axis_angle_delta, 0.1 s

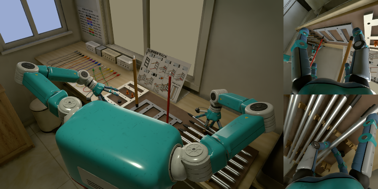R 500 -254 97, -12 5 -99, 90 -41 -13, 6, tips 0 -10 122, 94 0 110, 0 10 122, -94 0 111. L 377 321 192, 23 -72 -66, 9 69 -72, 126, tips 0 73 123, 73 0 123, 0 -73 123, -73 0 123. Base. Camera -363 -321 946, 69 40 -61, 48 -88 -3

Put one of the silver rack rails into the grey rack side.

right position: -0.2 2.3 1.9; rotation: 0.22 0.63 -0.75 16.7; gripper: 0.0; thumb: 0.0 2.6 -1.9; index: -0.5 0.0 0.4; middle: 0.0 -3.4 -3.1; ring: 0.5 0.0 0.4
left position: 0.0 0.0 0.0; thumb: 0.0 0.0 0.0; index: -0.1 0.0 0.0; middle: 0.0 0.0 0.0; ring: 0.1 0.0 0.0
base: 0.0 0.0 0.0
